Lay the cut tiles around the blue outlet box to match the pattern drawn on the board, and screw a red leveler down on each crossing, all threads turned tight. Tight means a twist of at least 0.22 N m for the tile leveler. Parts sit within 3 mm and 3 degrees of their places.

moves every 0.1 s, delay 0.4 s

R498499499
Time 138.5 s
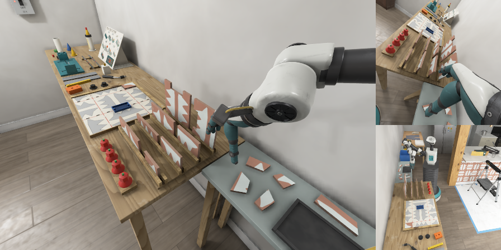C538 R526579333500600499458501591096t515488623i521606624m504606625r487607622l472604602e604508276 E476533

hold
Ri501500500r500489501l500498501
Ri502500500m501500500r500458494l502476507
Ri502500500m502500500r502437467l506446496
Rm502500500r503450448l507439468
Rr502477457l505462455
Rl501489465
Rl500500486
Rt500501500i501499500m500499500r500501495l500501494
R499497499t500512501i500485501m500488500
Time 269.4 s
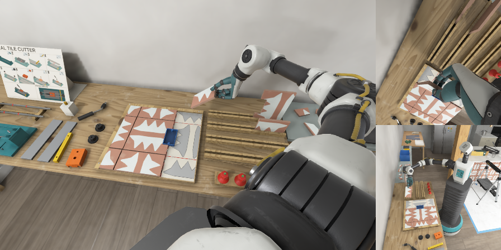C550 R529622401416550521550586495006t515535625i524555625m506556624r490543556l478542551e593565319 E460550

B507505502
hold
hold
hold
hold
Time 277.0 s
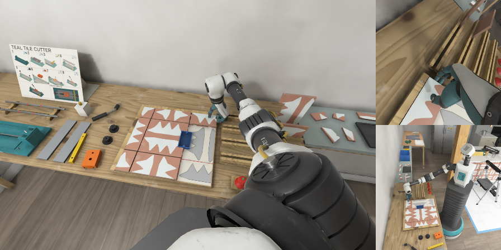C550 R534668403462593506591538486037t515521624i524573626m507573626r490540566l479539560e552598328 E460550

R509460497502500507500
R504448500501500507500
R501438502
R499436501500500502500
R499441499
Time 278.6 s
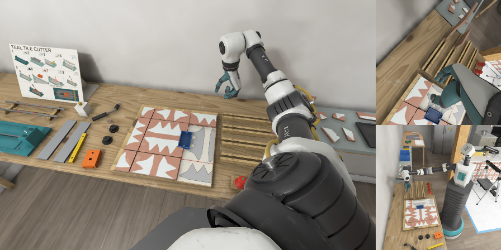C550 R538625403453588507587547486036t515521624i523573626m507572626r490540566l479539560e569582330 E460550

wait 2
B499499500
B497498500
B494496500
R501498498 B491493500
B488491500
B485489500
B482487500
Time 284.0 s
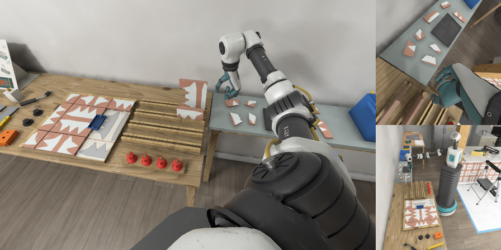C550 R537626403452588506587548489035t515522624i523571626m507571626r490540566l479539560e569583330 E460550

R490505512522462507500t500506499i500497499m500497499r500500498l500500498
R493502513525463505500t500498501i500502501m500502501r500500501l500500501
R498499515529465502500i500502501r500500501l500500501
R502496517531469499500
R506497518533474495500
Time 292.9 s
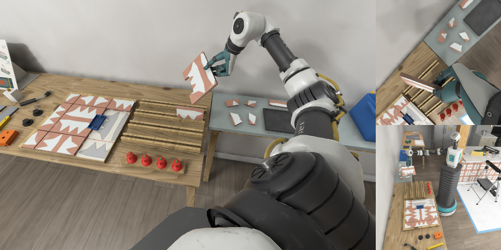C550 R522599407419556517557581509005t514535624i524554625m507556625r490543556l478542550e578573328 E460550

hold
hold
Rt506527488
hold
R499497498500500501500
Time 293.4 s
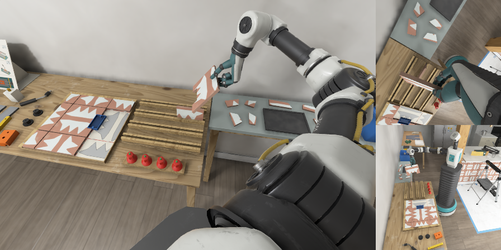C550 R526601394423562516558578478005t514535625i524554625m507556625r490543556l478542550e587562324 E460550

hold
B503503501
B509510502
B515517502
B521524503
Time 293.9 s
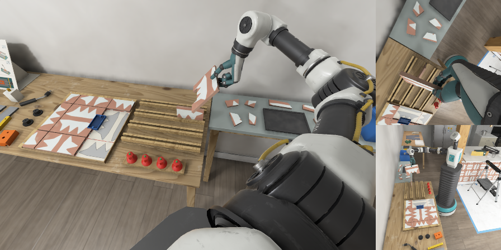C550 R526601393423561516558579477005t515535625i524554625m507556625r490543556l478542550e587562324 E460550

B527530505
R496497500500500501500 B532536506
B537541507
B541545507
B544549508
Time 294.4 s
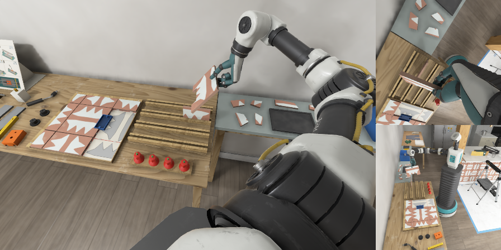C550 R525601393422561516557579478005t515535625i524554625m507556625r490543556l478542550e588562323 E460550

Rt507528488i497488495 B545551508
B547553508
R498497499 B547553508
B548553509
B546552508
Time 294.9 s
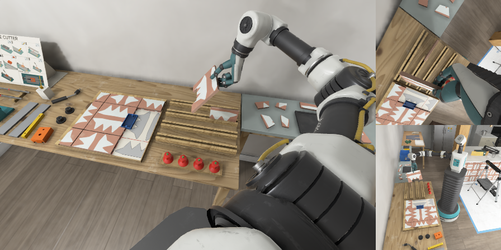C550 R526601393422561516557579477005t515535625i524554625m507556625r490543556l478542550e591561323 E460550

B543549508
B542547507
B537541507
B534537506
B528531505
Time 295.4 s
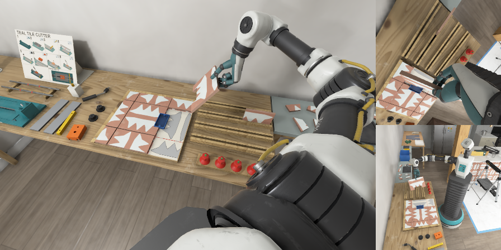C550 R527601393422561516557579477005t515535625i524554625m507556625r490543556l478542550e592561323 E460550

B522525504
B517519503
B511512502
hold
hold
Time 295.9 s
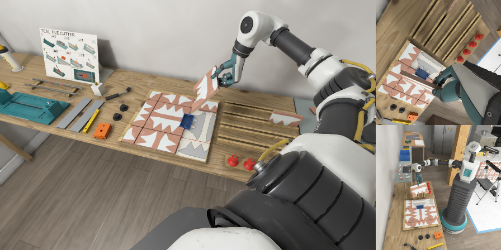C550 R527601394422561516557579477005t515535625i525554625m507556625r490543556l478542550e591561323 E460550

hold
hold
hold
hold
hold
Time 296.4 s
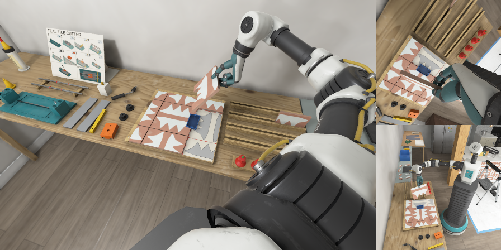C550 R527601394422561516557579477005t515535625i525554625m507556625r490543556l478542550e588561323 E460550

hold
hold
hold
hold
R498506499501501501500
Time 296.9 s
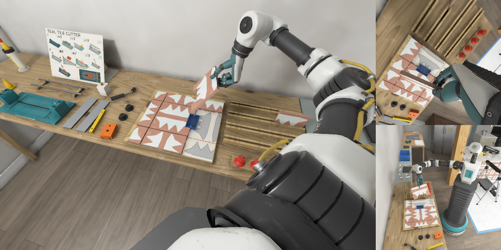C550 R526601393422561516557579477005t515535625i525554625m507556625r490543556l478542550e588561323 E460550

R496517501502502502500
R496530502503503503500
R496538503504504503500
R498544502504505503500
R499546500504506504500
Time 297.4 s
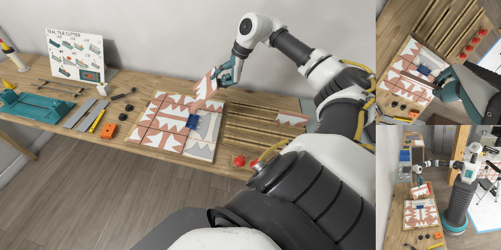C550 R526603394422560517556579478005t515535625i525554625m507556625r490543556l478542550e588561323 E460550

R503547498505507504500
R505546495505507503500
R509544493505507502500t506529487m498490496
R510540491505507502500
R511533491504506502500
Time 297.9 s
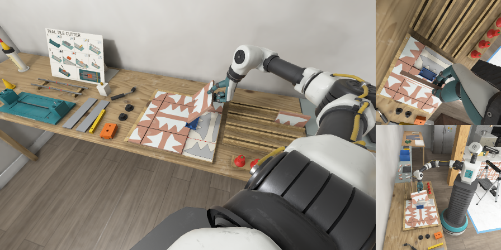C550 R525624396421555527550584478005t516535625i525554625m507556625r490543556l478542550e589566321 E460550

R508523492503504502500
R505511495502503501500
hold
hold
hold
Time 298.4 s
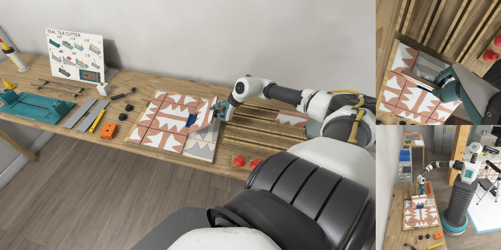C550 R530646393423550540545587479005t515535625i524554625m506556625r490543556l478542550e592571316 E460550

hold
hold
R499497500
hold
hold
hold
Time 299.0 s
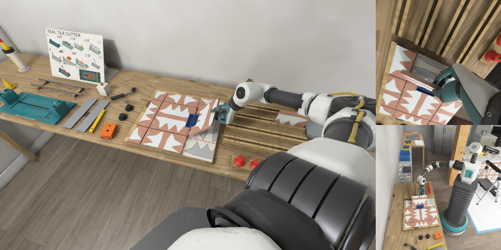C550 R531648393424549542545587479005t515535625i524554625m506556625r490543556l478542550e593572315 E460550

R494501499500502501500
R490503500500503501500
R491505501500503501500
R497506500
R504509498
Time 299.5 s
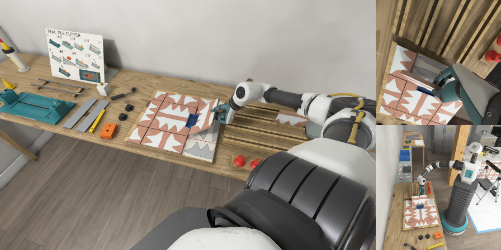C550 R531648393424549542545587479005t515535625i524554625m506556625r490543556l478542550e593572315 E460550

R509511496501500500500
R511514495
R510514496
R509515496
R508514496i496486494
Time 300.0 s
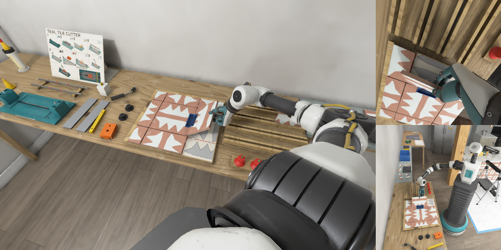C550 R530652393425549544544587478005t515536625i524554625m506556625r490543556l478542550e591580313 E460550

R505509497
Rt505526488i496484493m500487494
R499498499
hold
hold
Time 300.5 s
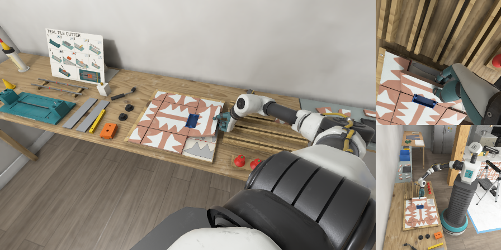C550 R534661392425548545543587478004t516538624i524556626m506558626r490543556l478542550e591584310 E460550

R497498500
R494498501500499500500
hold
R496498500
R498498499
R498499499500499499500t503519492i496487495m499490495
R498501499500498494500t501506498i499495499m500496499
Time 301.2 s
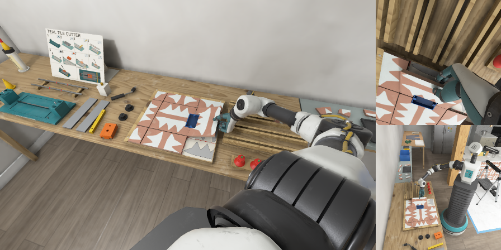C550 R534661392424548544543587478004t516538624i525557626m507558626r490543556l478542550e590586310 E460550

R497503500499498490500t500499500i500501500m500501500
R496503501498498487500t500496500i500502500m500503500
R496504501497497486500t500494500i500504499m500504499
R497504502495495486500t499491500i500509499m499506498r500498504l500499504
R497503502493493488500t499494501i499506498r500499503l500499503
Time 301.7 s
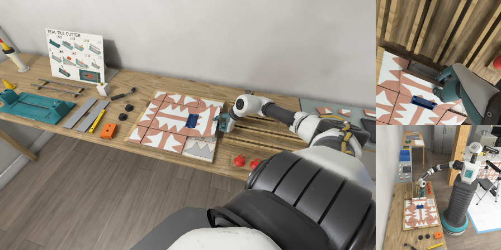C550 R534662392425551543546586479005t516538624i525558627m507558627r490543556l478542550e589587310 E460550

R498503502491491489500i498501498m499502498r500498507l501498506
R499503502491491489500i498497498m499499498r500499504l500499502
R499503502491491489500i498495499l500500502
R499502501491492489500t500498500i499498499m499500499r500500502l500500502
R498500500492495487500i499498499
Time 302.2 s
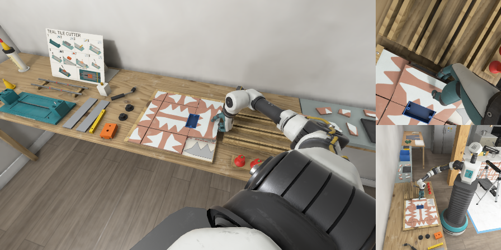C550 R534665393435568534565573478024t516530624i525569626m507567626r490542558l478541553e582593313 E460550

R498498500494498484500t500496500i500500499m500503500r500500502
R499497499496500485500m501502501r500500502l500500502
R501497499498500487500t500495500i500502500m501504501
R502497498498500489500l501500501
R501497498498500491500t500494499i500502500m500504500r500500501
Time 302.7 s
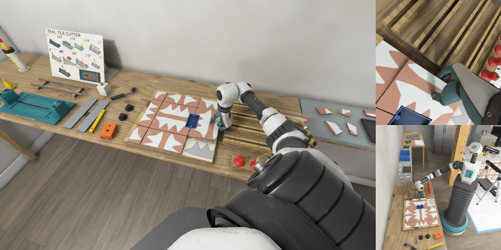C550 R534668393446583513580555479025t515528625i523568625m505567624r490541564l478540557e569599319 E460550

R502497498498500492500i500501500m500503500
R501497499499500493500t500495500i500503500m500505500
R502497498499500495500t500498500i500503500
R502498498499500497500t500499501m500501500l500499500
Ri500500501
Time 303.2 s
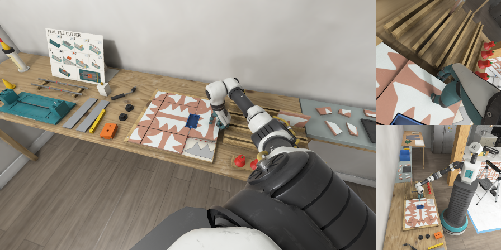C550 R535668392465593508590536477037t515521624i523573625m506572625r490541566l479540559e561601322 E460550

Rm500499500
R499498499501500503500
R498497499502500505500
R497497499502500505500
R496498499
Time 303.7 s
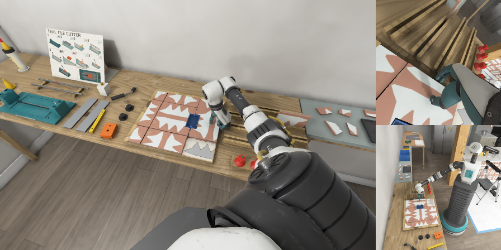C550 R536668392472596507593529476045t515517625i523577625m506577625r490540566l479539559e559602323 E460550

hold
R498497499
R503493498500500501500i501499499m500499500
R508486497500500502500i501498499
R510478497501500505500
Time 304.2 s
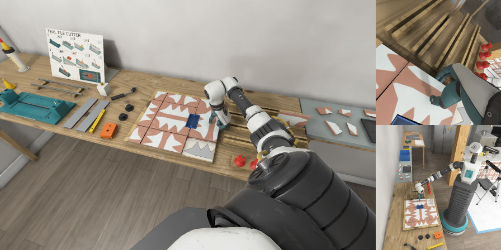C550 R535668393467594508591534477044t515517625i523576626m506576625r490540566l479539559e561601322 E460550

R509473497502500508500
R506473497503500508500i500501501
R504476497502500507500
R501485498501500505500
hold
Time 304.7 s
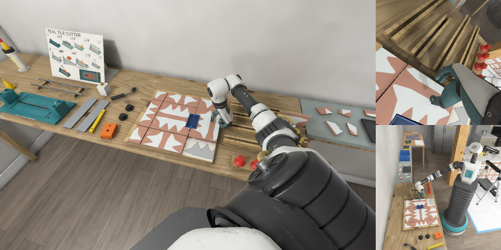C550 R537663392464593509590537477043t515517625i524575625m506576625r490540566l479539559e566599322 E460550

hold
hold
hold
hold
R501499498
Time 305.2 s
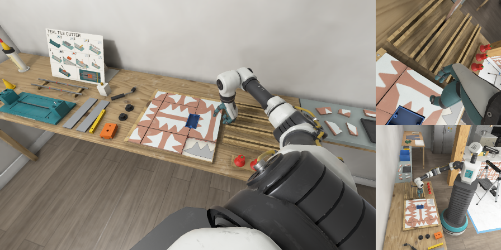C550 R539655392454588511585547478044t515517625i524576626m506576625r490540566l479539559e575592321 E460550

hold
R501499499
hold
hold
hold
B499499505
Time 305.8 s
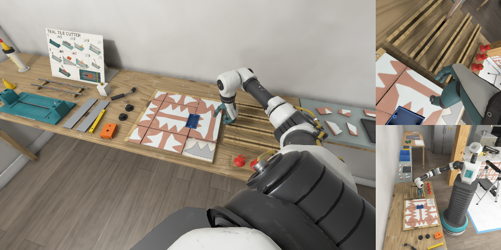C550 R539655391454588511585547478044t515517625i524576626m506576625r490540566l479539559e575592321 E460550

B497495518
B494490536
B491486552
B489484561
B489484562
B491486554
B493489539
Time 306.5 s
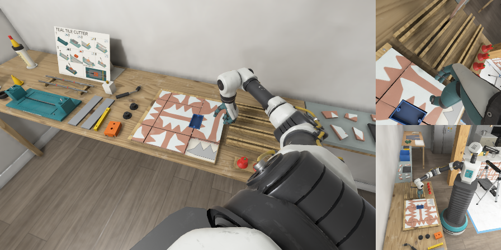C550 R540655392454588511585547478044t515517625i524576626m506576625r490540566l479539559e576592321 E460550

B496494521
hold
hold
hold
hold
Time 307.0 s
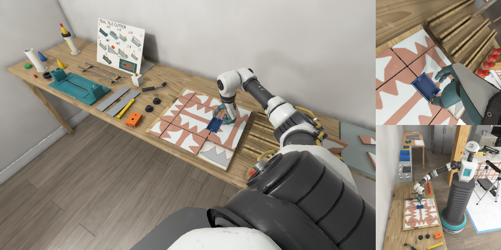C550 R539655391454588511585547478044t515517625i524576626m506576625r490540566l479539559e574592321 E460550

hold
R503500504500491501500t500502500i499497500m500499500
R507500509501481502500t501509499i499494499m500496499r500500499
R512500514502470502500t500504500i500497500m500497500r500499500
R517501517503462501500t500509498i500495499m500496499r500500499
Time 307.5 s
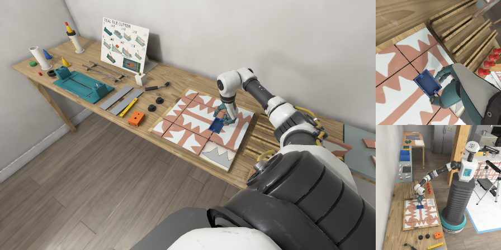C550 R539655391454588511586547478044t515517625i524576626m506576625r490540566l479539559e575592321 E460550

R522501518503457499500t499498500i500501500m500499500r500500501
R526501518503454498500i500501500
R531500517504453496500t500496501m500501501
R533501515504456494500
R531502512504461492500
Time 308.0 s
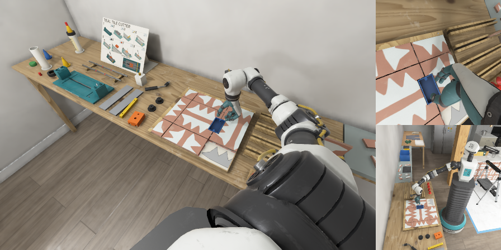C550 R544656396451587495586550511033t515524624i524571625m506572625r490540566l479539559e575590322 E460550

R525505508504469493500
R516513504503480495500
R508519500501491497500
R500519497
R498512497
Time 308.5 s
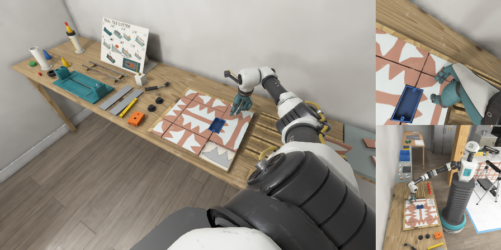C550 R559657404471591469557542571036t515521625i524572625m506573625r490540567l479539559e575587324 E460550

R497505496501500500500
R497500494
R497499492
R496499492
hold
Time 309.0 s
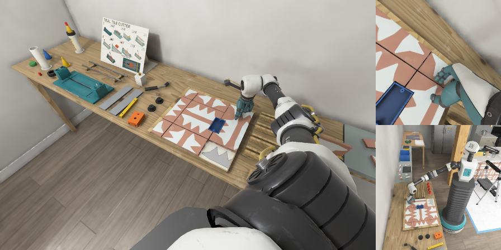C550 R564666405481592466545538581036t515521625i524572625m506573626r490540567l479539559e572590324 E460550

R498498497
R502492503
R504483508
R504471508
R502462504
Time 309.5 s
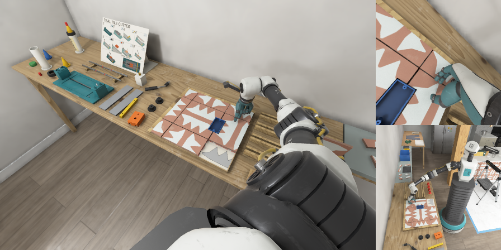C550 R563666403482593467545538581036t515521625i524572625m506572625r490540567l479539559e575590322 E460550

R502454501
R501451500
R500456499
R499466497
R499480497
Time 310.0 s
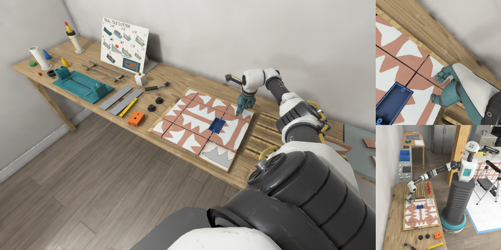C550 R565657406482593467545538581036t515521625i524572625m506573625r490540567l479539559e576586324 E460550

hold
hold
hold
hold
hold
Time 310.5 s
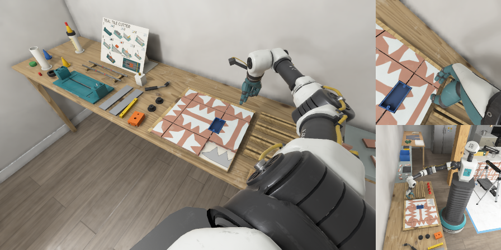C550 R565639406482593467545538581036t515521625i524572625m506573625r490540567l479539559e582576324 E460550

R498498499
hold
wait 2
R498502494500509501500
R497507489499519503500
R497513482499530504500
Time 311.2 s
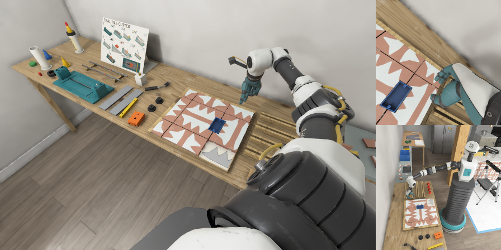C550 R564638406481593467545538581036t515521625i524572625m506573625r490540567l479539559e582576324 E460550

R497516478499538505500
R498518474498544504500
R499520471498547503500
R501521468498549501500
R503521465498548499500
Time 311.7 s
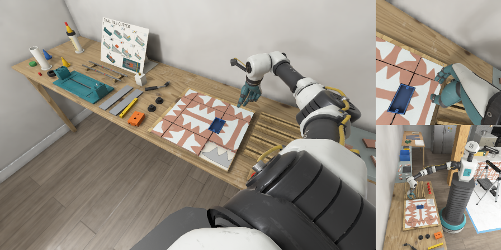C550 R563643402469591473565541564036t515521625i524572625m506573625r490540567l479539559e584576322 E460550

R506519464497546498500
R507518463497544496500
R506518469498535496500
R505519476498525496500
R503521486499514498500
